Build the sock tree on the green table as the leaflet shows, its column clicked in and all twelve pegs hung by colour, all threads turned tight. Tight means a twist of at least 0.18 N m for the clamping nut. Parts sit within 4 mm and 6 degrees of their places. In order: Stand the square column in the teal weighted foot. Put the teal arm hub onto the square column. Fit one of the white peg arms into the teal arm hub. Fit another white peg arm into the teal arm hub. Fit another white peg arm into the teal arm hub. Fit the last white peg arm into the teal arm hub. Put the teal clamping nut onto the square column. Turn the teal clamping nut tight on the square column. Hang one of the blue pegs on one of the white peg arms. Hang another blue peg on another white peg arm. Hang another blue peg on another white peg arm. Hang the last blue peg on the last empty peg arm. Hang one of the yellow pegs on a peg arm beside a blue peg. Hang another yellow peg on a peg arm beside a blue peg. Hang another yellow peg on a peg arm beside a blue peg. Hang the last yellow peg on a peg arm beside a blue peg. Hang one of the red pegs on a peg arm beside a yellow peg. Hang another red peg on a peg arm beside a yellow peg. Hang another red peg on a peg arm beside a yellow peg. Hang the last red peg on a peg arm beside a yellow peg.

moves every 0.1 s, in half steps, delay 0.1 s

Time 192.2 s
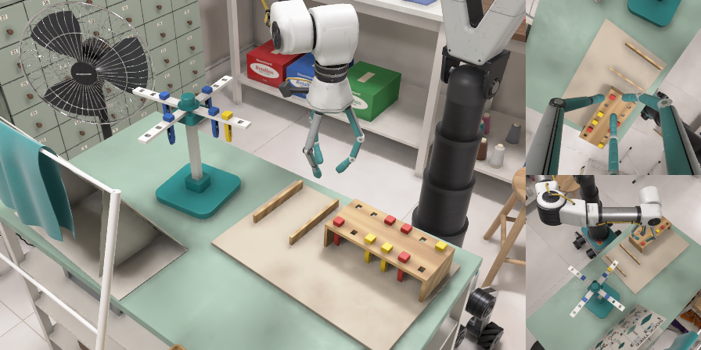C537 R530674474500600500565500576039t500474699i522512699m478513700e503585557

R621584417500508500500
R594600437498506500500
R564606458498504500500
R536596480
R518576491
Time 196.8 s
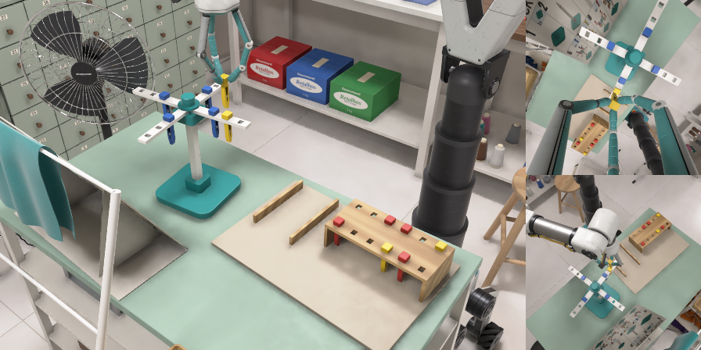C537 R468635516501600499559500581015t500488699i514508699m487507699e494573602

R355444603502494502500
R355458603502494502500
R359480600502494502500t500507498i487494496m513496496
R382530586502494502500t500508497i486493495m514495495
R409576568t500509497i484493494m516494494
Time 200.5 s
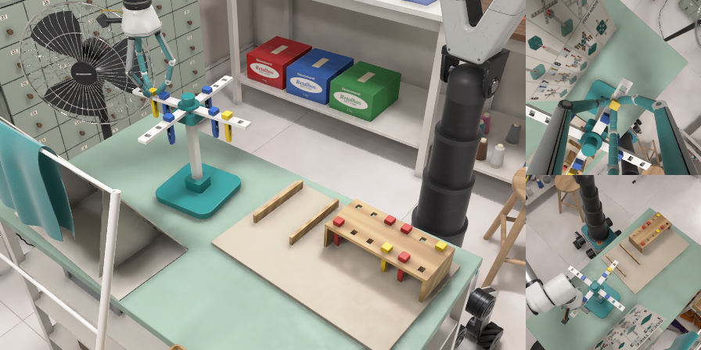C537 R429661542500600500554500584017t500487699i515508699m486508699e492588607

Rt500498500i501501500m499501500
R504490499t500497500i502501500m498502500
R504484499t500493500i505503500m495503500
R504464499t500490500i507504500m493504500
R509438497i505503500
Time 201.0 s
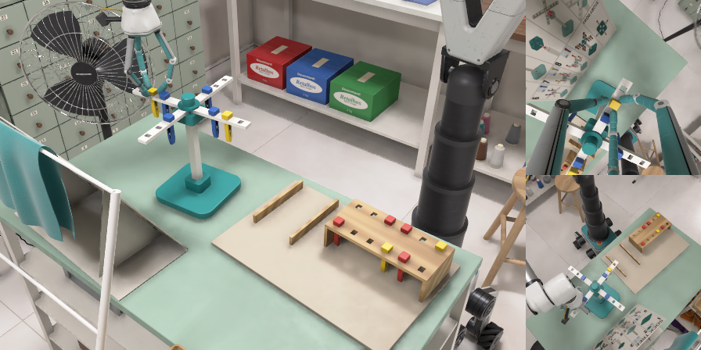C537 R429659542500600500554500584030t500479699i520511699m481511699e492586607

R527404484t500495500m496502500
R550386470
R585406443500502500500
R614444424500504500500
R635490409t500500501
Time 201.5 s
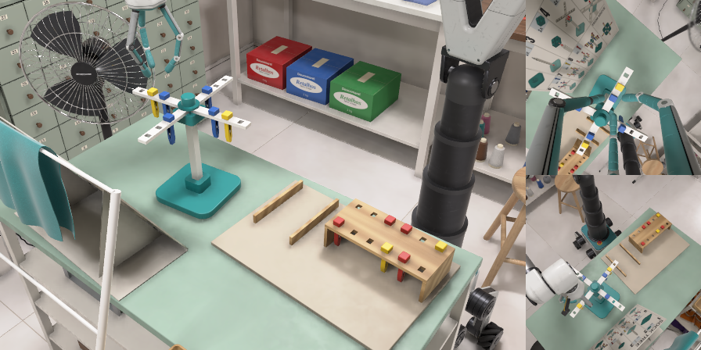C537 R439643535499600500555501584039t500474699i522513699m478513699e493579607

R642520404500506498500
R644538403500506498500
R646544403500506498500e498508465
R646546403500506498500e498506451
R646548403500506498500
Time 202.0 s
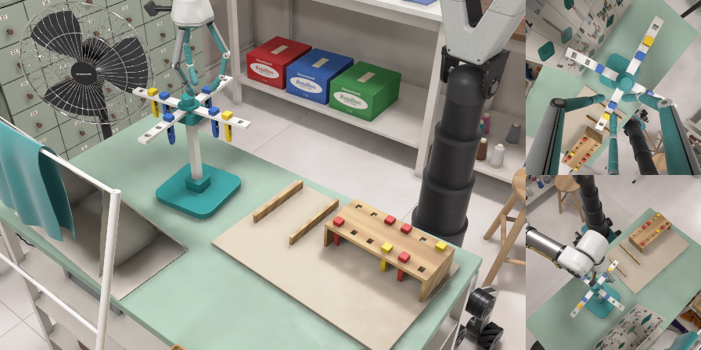C537 R465649517499600500558500582039t500474700i522513699m478513699e493579601

R646548403498506498500
R646548403498506500500
R644548403498506500500
R646548403500506500500
R644548403500506500500e517512401
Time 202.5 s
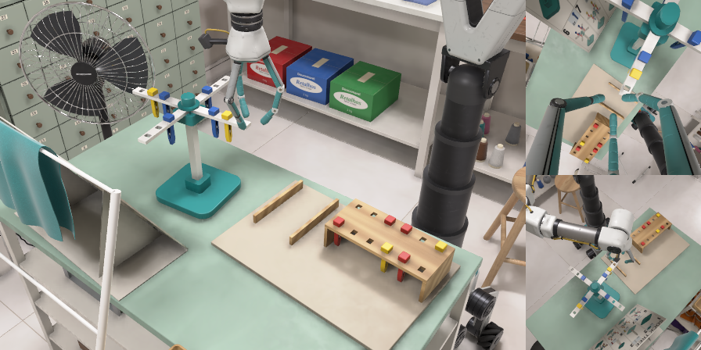C537 R493659498499600500561500579039t500474700i522513699m478513699e494581586

R646548403500506500500e524510395
R644548403498506500500
R644548403498506498500
R644548403498506498500
R644548405500506500500
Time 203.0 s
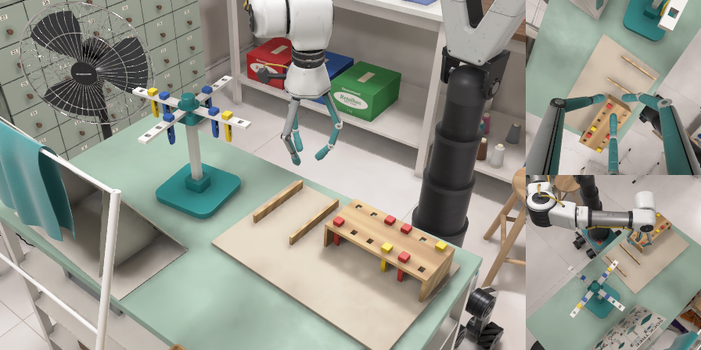C537 R520669479500600500564500577039t500474700i522513699m478513699e500583564

R644548403498506500500
R644550405498506500500
R639562408498506500500
R628576416
R600596436500504500500
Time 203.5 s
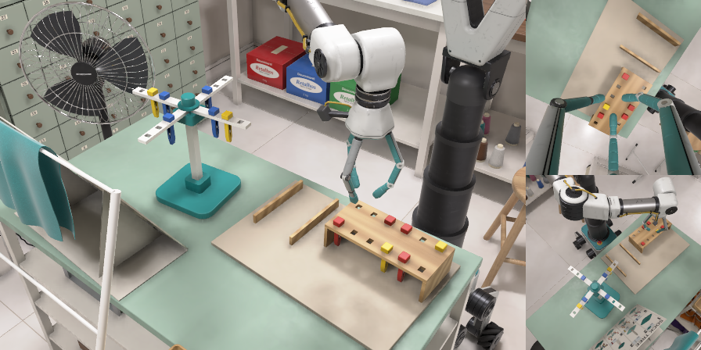C537 R546680461500600500567500574039t500474700i522513699m478513699e513590541

R568604457
R539596476
R518578491
R509548497
R504526501
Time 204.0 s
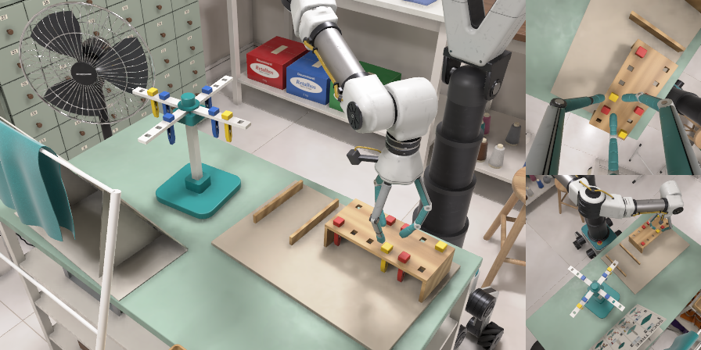C537 R554697455500600501568499573039t500474700i522513699m478513699e519600533

hold
hold
hold
hold
R502522500498500502500t500506500i496498500m504498500
R504544499e507522495
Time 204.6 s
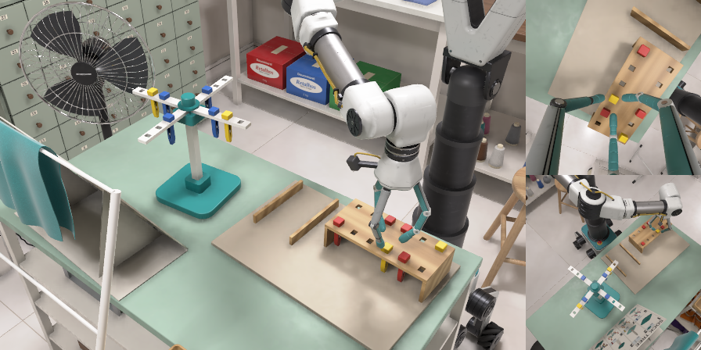C537 R554699455500600500568500573037t500476700i522512699m478513699e519601533

R504548501t500506500i496498500m504498500e507524495
R504536499t500506500i496498500m504498500e507518495
Rt500506500i496498500m504498500
R502508500t500506500i496498500m504497500
Rt500506500i496498500m504497500
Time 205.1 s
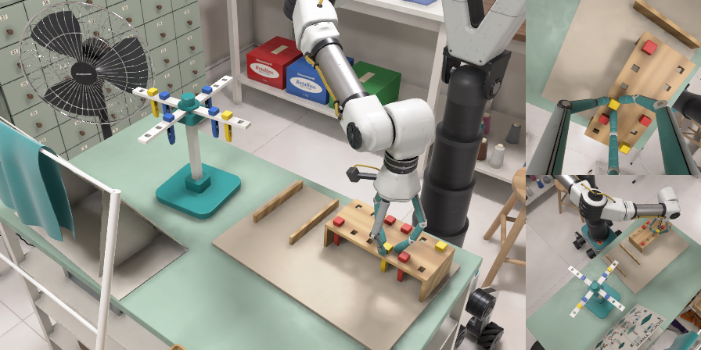C537 R555705455500600500568501573020t500486700i515509699m485509699e520604532

Rt500501499i496497500m504497500
Ri500500499m501500500
Rt500506498i494496498m506497498
Rt500512496i488494495m511494495
R502494500t500515496i483491494m516491494
R504470501
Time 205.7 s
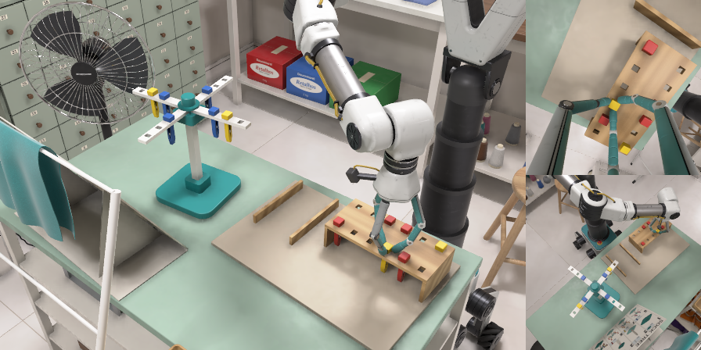C537 R554706455500600499568501573015t500489699i514508699m487507699e520604532

R504438501t500512496m515492494
R504398501
R502370502
R489356506500504500500
R471358515500510500500
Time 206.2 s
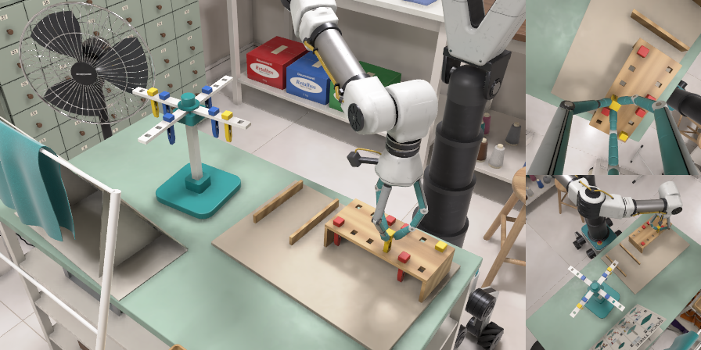C537 R554691455500600499568501573014t500490699i513508699m487507699e518594534

R429382535502522498500
R390408550502532498500
R359430564502544498500
R346440569500550500500
R342444573500554500500
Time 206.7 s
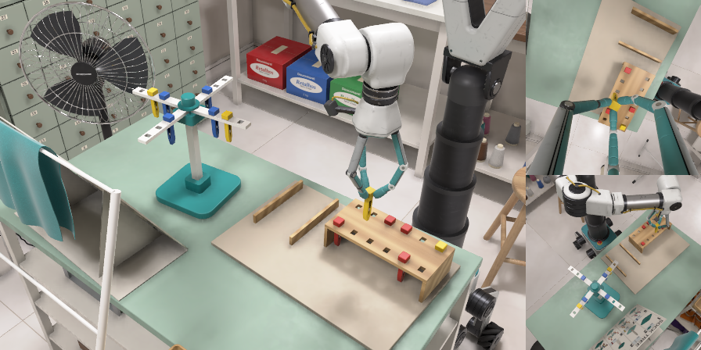C537 R537671462500600499580500560014t500490699i513508699m487507699e508585549

R342446573502556500500e451470595
R342446573502558500500e458474590
R342446571502560500500
R344446571502562500500
R342446571500564500500m516492494
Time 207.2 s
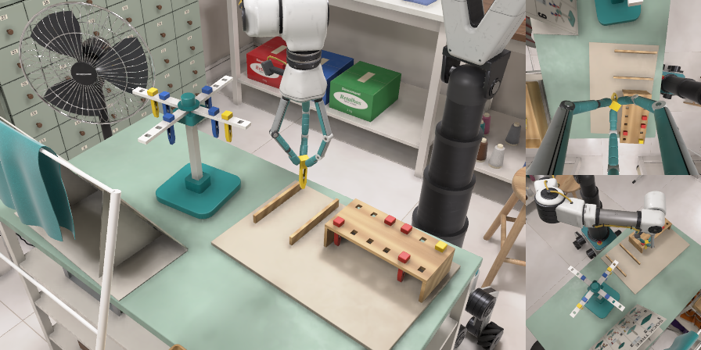C537 R506661476500600500597500526014t500490699i513508699m487507699e499580567

R342446573500564502500
R342446573500562502500
R342446573502560500500
R342444573502560500500
R342446571502558500500
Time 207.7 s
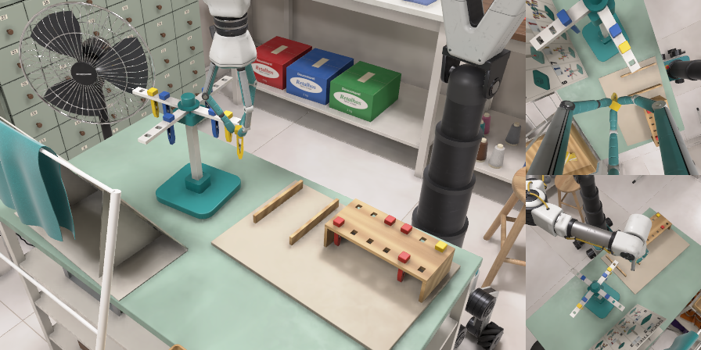C537 R475651490500600499599499485014t500490699i513508699m487508699e496578578

R344446571500554502500
R348450570500550502500
R359456567500544502500
R392478551502532502500
R432502533502520502500
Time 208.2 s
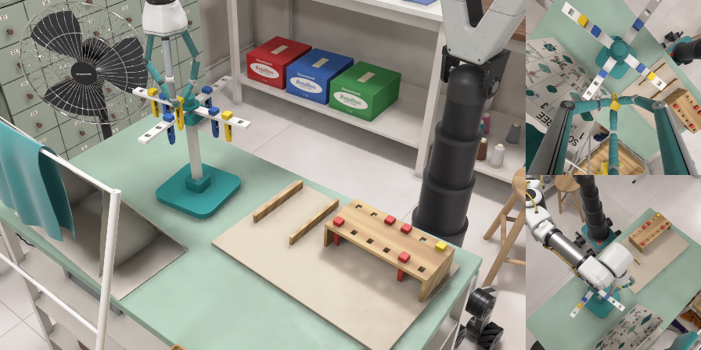C537 R445642503501600499588499452014t500490699i513508699m487508699e497577576

R467514517t500510497i483491494
R486514510
hold
R502502502
hold
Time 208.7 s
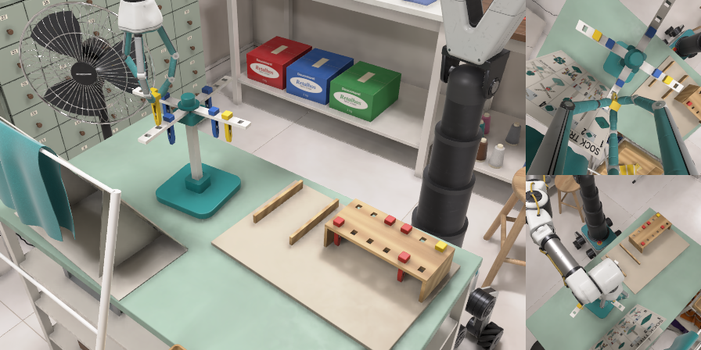C537 R437644507500600500585500447014t500490699i513508699m487507699e497579574

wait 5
R506496501
hold
Rt500510497m517492493
hold
hold
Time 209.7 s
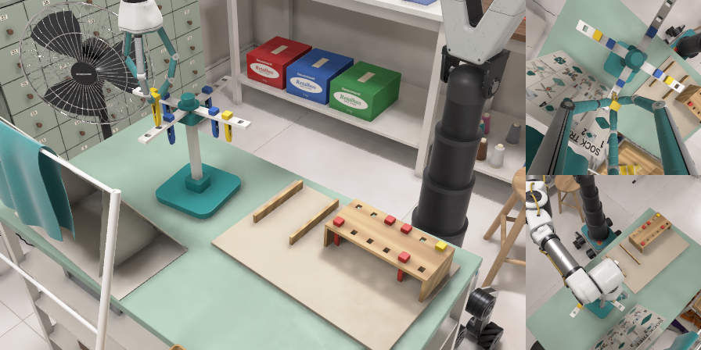C537 R437644507500600500585500447014t500490699i513508699m487507699e497579574

R506500501
R506504501
R506512501
R504520501
hold
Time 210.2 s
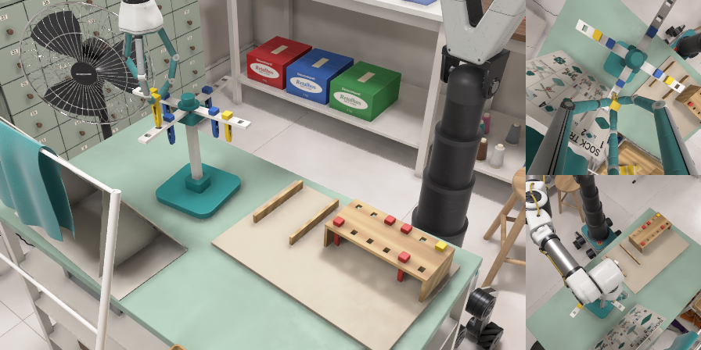C537 R438645507500600500585500447014t500490699i513508699m488507699e496580575

R504510503
hold
hold
R506498501
hold
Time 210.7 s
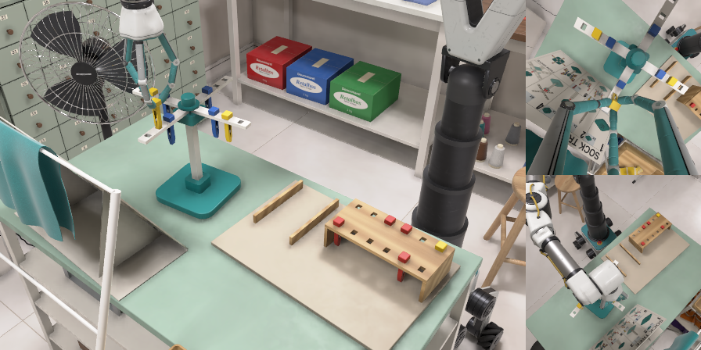C537 R437647507500600500585500447014t500490699i513508699m488507699e496580575

R506502499i482492493
R504522501
R504548501
R504570503
R504578501
R504560501
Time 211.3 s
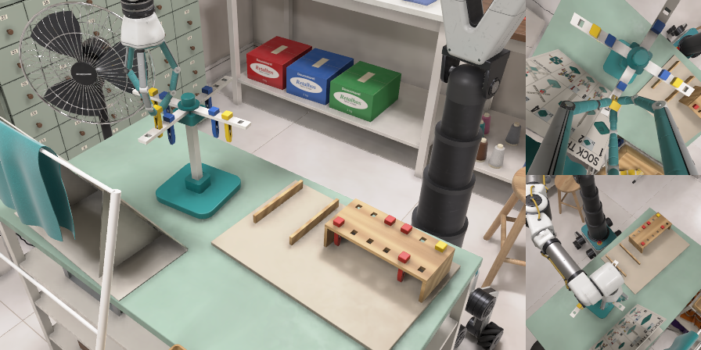C537 R437655507500600500585500447014t500490699i513508699m487507699e495585576

R504534501
hold
hold
hold
hold
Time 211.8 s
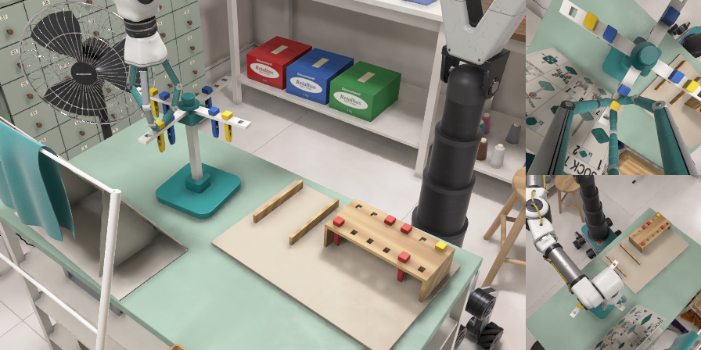C537 R437661507500600500585500447014t500490699i513508699m487507699e495587576

Rt500505499i491496497m509496497
R506494501t500499500i500500501m500500501
Ri501500500m499500500
Rt500499500i501501500m499501500
R504492501t500498500i501501499m499501499
R504486501t500497500i502501500m498501500
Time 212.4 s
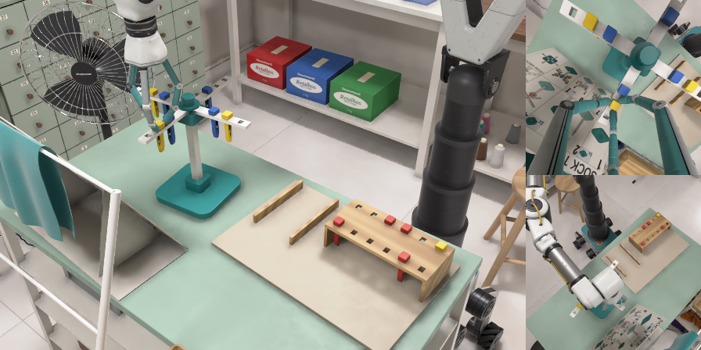C537 R437661507500600500585500447018t500488700i515509700m485509700e495587577

R508464499t500489500i507504500m493504500
R519446495500498500500t500488500i509505500m492505500
R556450481500490500500i506503500m494503500e502470512
R599470468500480500500i501500500m498501500e498470526
R636500454500470500500t500499500i499499500
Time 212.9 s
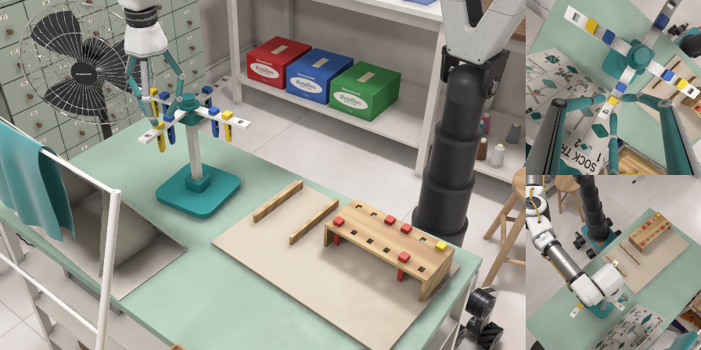C537 R441654505500600500586500449039t500475700i523514700m477513699e495582579

R655522447500464500500
R664536444500460500500
R666542443500458498500
R666542443500456498500
R668544443500454498500
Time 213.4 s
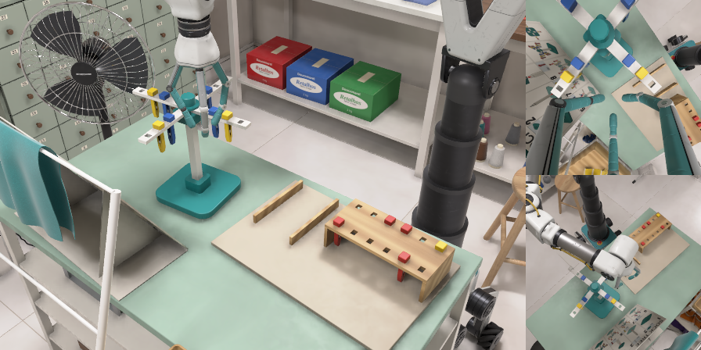C537 R469659495499600500596501471039t500474700i522513700m477513699e495581581

R666544443500452498500
R666544443500450498500e512510451
R666544443500450500500
R666544443500450500500
R666544443500450500500
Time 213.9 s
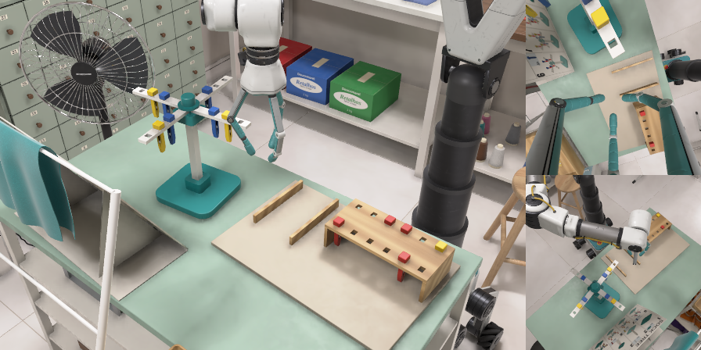C537 R500668484499600500600501503039t500474700i522513700m477513699e497583570

R665544445500450498500
R665544445498450498500
R665544445498450498500
R666546443498452500500
R666544443500454500500
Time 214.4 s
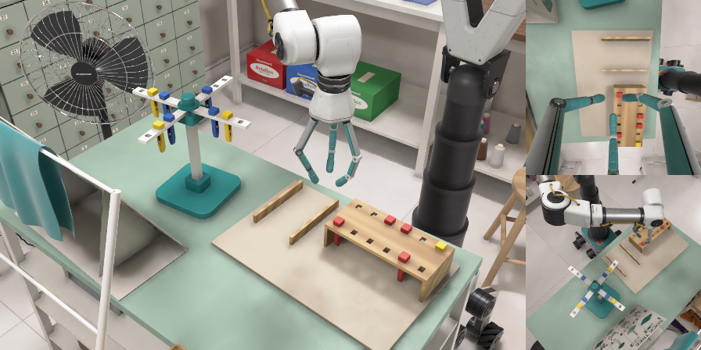C537 R532677473500600500593500536039t500474700i522513700m477513699e505587553

R666544443500454500500
R664544442500456500500
R664544442498458500500e584528401
R662546444498460500500
R648548450498466500500
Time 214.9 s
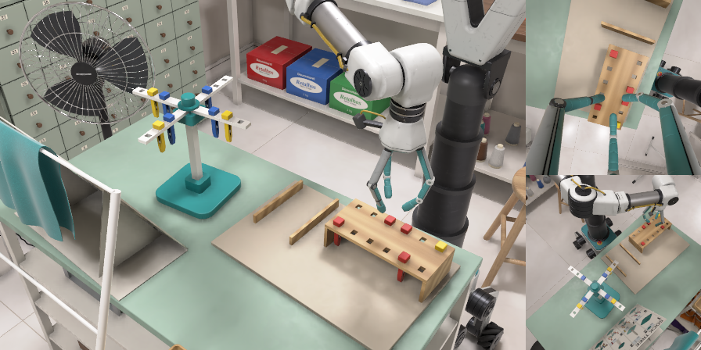C537 R563686462500600500579500561039t500474700i522513700m477513699e520592533

R627552458500472500500
R586554472500480500500
R549552486
R519538495
hold
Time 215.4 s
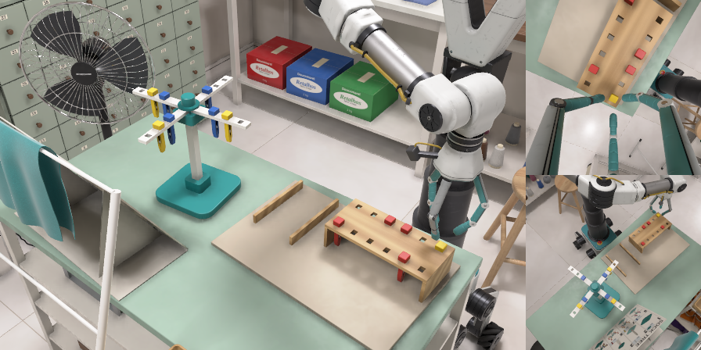C537 R582696455500600501568500573039t500474700i522513700m477513699e531599523

hold
hold
hold
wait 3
R500500500
hold
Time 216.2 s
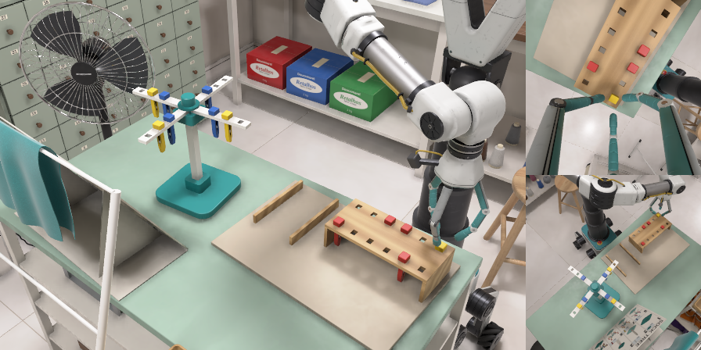C537 R582698455500600500568500573039t500474700i522513700m477513699e531600523

hold
hold
hold
R502522500t500505500i496497500m504498500
R502544500498502500500
R502550500t500505500i496497500m504498500
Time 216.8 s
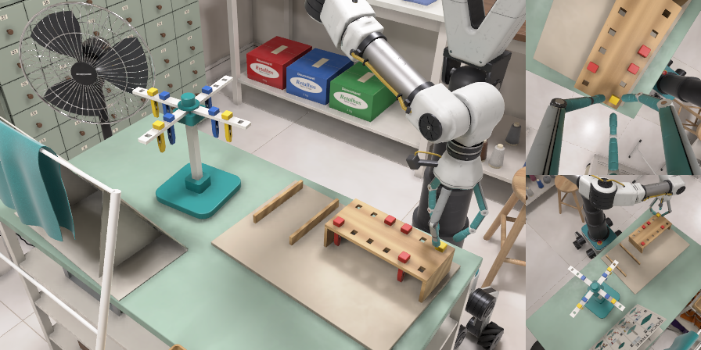C537 R582701455500600500568500573032t500478700i519511700m480511699e531601523

R502536500t500505500i495498500m504498500
R502518500t500505500i495498500m504498500
Rt500505500i495498500m504498500
R504502501t500505500i496497500m504497500
Rt500505500i496497500m504497500
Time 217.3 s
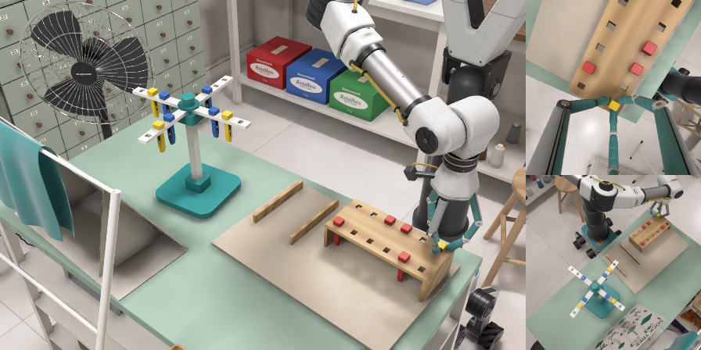C537 R582706455500600499569501573019t500486700i514508700m485509700e531604523

Rt500505500i500500499m500501500
Rt500503498i495498498m505498498
Rt500507497i489494496m511494496
R504494501t500511495i483491493m517490493
R502470500
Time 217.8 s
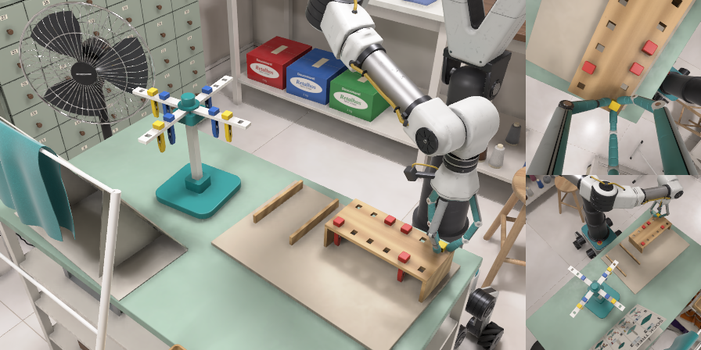C537 R582706455500600499569501573015t500489699i513506699m486507699e531604523

R502440500
R502404500i484492494m516492494
R502378502
R495362507500502500500i484493494
R481360519502506500500
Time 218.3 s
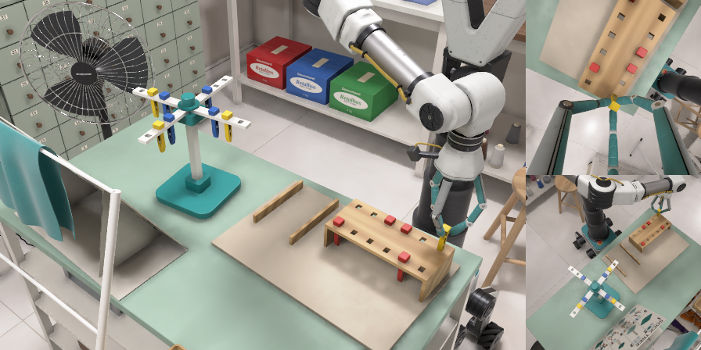C537 R581689455500600499569501573014t500489698i512506699m486507699e529595525

R445382548502516500500
R412412574502524500500
R386436598502534500500
R374448609500538500500m517492494
R370452612500542500500
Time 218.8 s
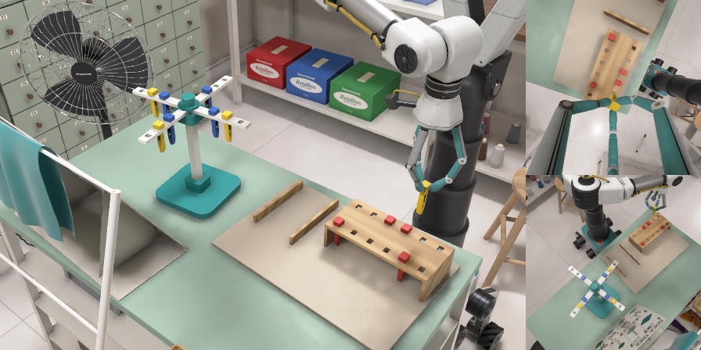C537 R565671468500600499579501561014t500489698i512507699m486507699e514583540

R370454612502544500500e411466641
R370454612502548500500e423468643
R370456610502550500500e435470645
R372456610502550500500
R372456610502552498500t500509497i483493494m518493493
